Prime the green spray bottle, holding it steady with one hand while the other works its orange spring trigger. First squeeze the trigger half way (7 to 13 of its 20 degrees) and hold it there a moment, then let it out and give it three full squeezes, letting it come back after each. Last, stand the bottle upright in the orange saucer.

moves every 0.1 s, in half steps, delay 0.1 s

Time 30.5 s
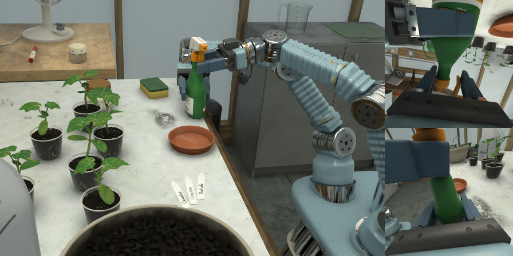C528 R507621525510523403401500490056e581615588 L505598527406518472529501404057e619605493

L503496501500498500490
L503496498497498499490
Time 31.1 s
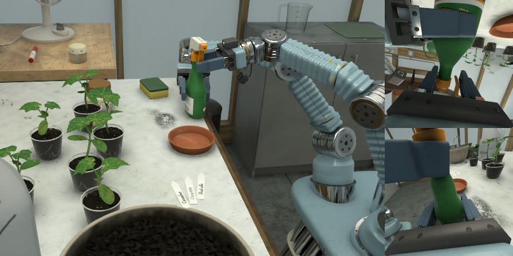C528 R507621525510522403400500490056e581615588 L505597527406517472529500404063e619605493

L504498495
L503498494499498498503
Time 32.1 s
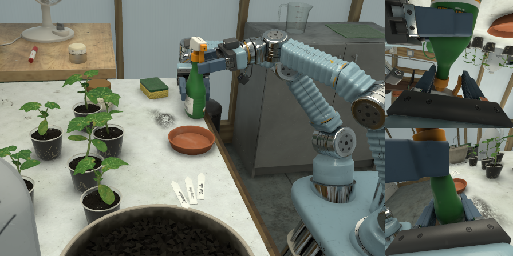C528 R507621525510523403400500490056e581615588 L505598527406518471529500404062e619605493

L502496499498500501490
L502496503498500501490
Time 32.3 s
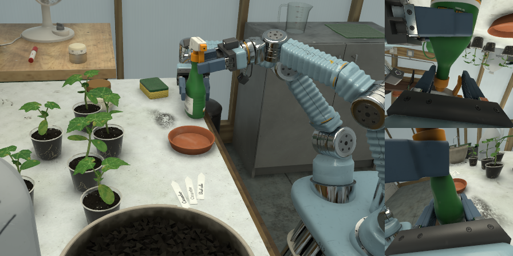C528 R507621525510523403401500490056e581615588 L505598527406518472529501404057e619605493

L503496501498500501490
L503496501
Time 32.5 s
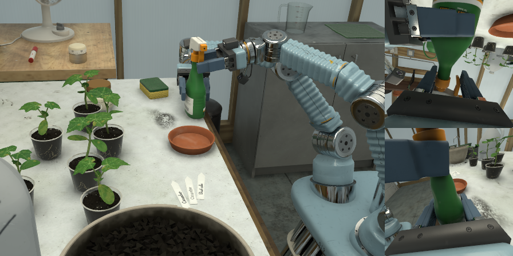C528 R507621525510522403401500490056e581615588 L504598528406517472529501404053e619605493

hold
hold
L503496498499498498490
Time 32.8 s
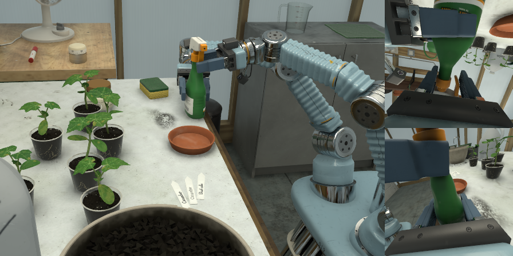C528 R507621525510522403401500490056e581615588 L504598528406517472528501404053e619605493

hold
hold
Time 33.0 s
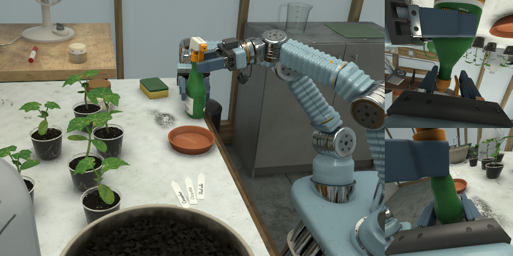C528 R507621525510522403401501490056e581615588 L504598528406518472529501404052e619605493

hold
L504496495498500501510
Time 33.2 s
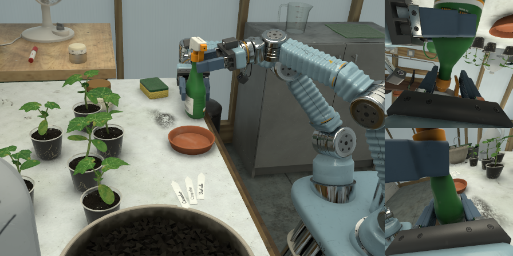C528 R507621525510522403401500490056e581615588 L504598528406518472529501404052e619605493

L505496492498500501504
L504498495500500500505
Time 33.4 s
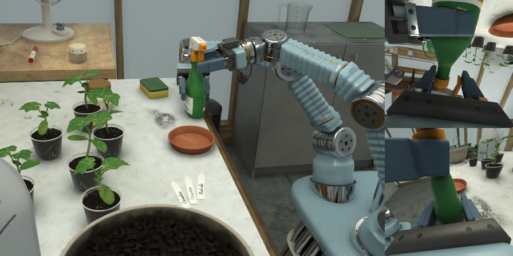C528 R507621525510522403400500490056e581615588 L505597527406517472529500404063e619605493

L504498495
L503498494499498498509
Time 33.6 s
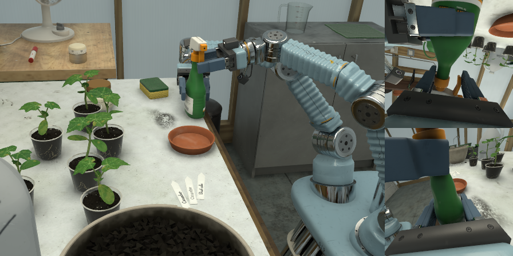C528 R507621525510523403400500490056e581615588 L505597527406517472529501404065e620605492

hold
hold
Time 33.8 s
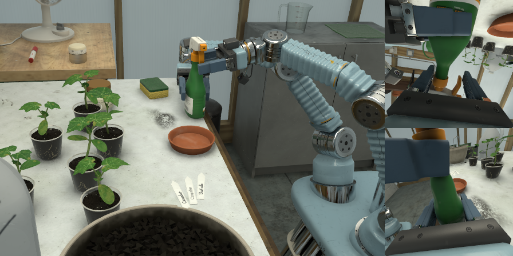C528 R507621525510523403400500490056e581615588 L505598527406518471529500404069e619605493

hold
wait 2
L513494502500500500513
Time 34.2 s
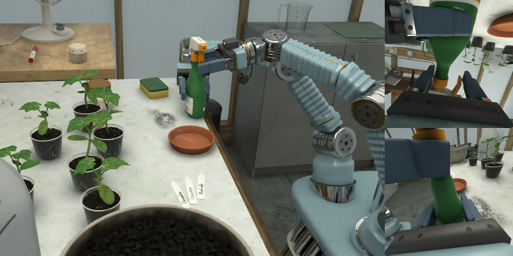C528 R507621525510523403400500490056e581615588 L505598527406518471529500404069e619605493

L527492507
L552488513
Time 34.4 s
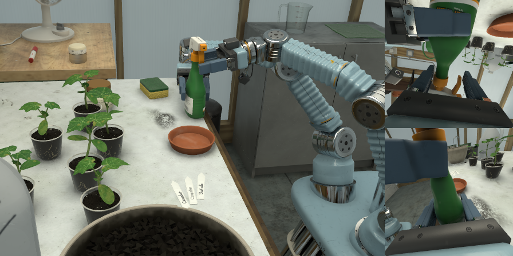C528 R507621525510523403400500490056e581615588 L507597527406518471529500404082e621604492

R503494498 L571484518
R503484498 L593480515
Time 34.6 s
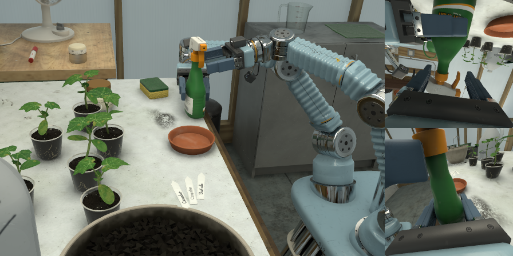C528 R507621525510523403400500490056e581615588 L514596529406518471529500404082e625603491

R502470496 L603482504500500500500
R503450485 L602486477
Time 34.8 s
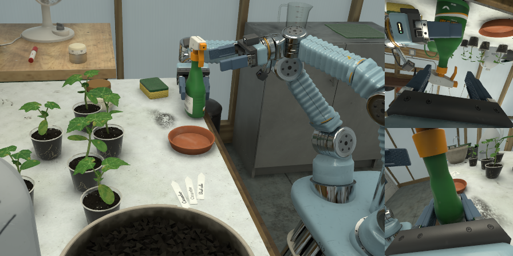C528 R507618525510523403400501490056e581615588 L527594530406517472529500404082e631600488

R502440468500502500500 L592492448
R501450443500506500500 L576498420
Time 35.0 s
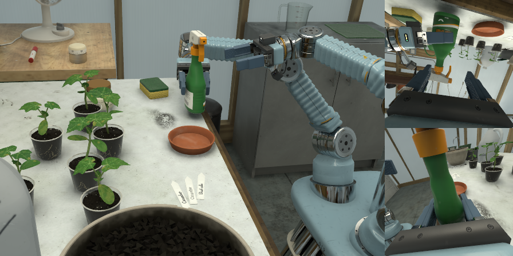C528 R507612521509523403400501491056e580616586 L536594524406517472529500404082e639599481

R500470426498508501500 L562502408
R499488415498508501500 L551506398
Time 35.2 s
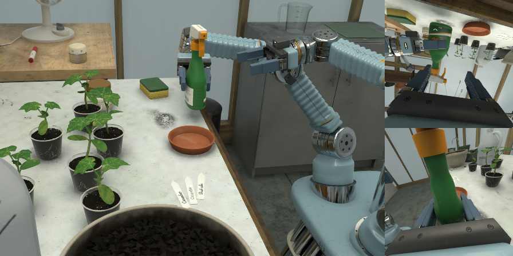C528 R506610513506523403400501494056e580616583 L541594514406517472529500404082e646598473

R498492413498508501500 L550506396
R499494415500508500500 L548506397
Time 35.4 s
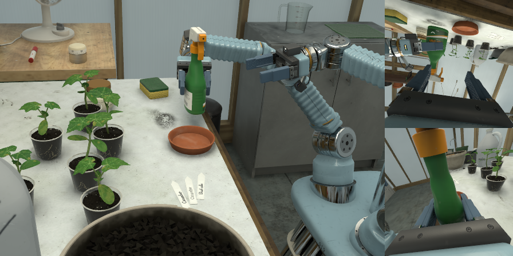C528 R506610504504523403400501496056e580616579 L546595503406517472529500404082e654600465

R499494415500508500500 L548506400
R500496417499508503500 L546506401
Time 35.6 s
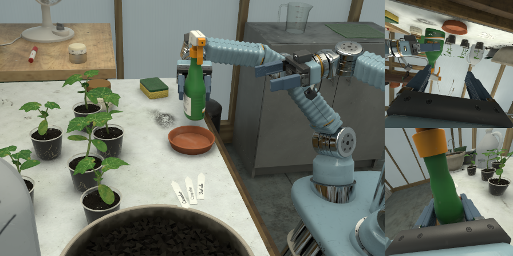C528 R506610495501523403400501499056e579617575 L551596493406517472529500404082e662602458

R498496422499508503500 L545506406
R498500434498508501500 L538504419
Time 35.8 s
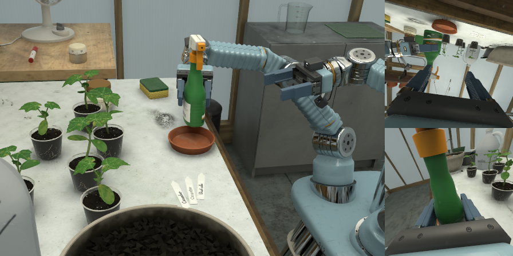C528 R505610487499523403400500502056e579618570 L555597483406517472529500404082e669605452

R498506450 L531502435
R500510472500504500500 L521500457
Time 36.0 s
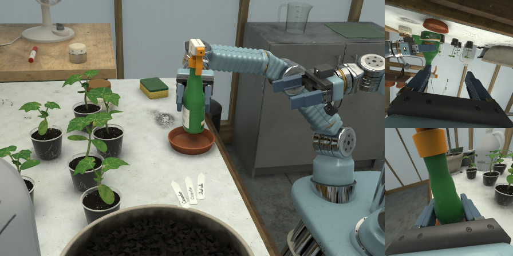C528 R505612482497523403400500503056e579619568 L558597477406518471529500404082e674608449

R500508488500502500500e505500488 L514500473
R502502499 L507498489
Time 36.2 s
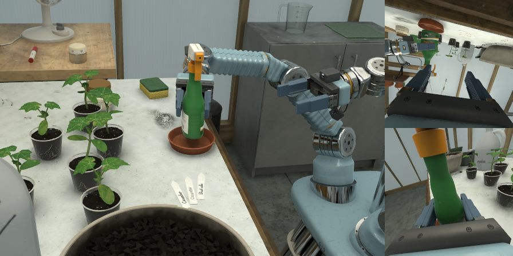C528 R505613481496523403400500504056e580618566 L559598475406518471529500404082e677609447

hold
hold
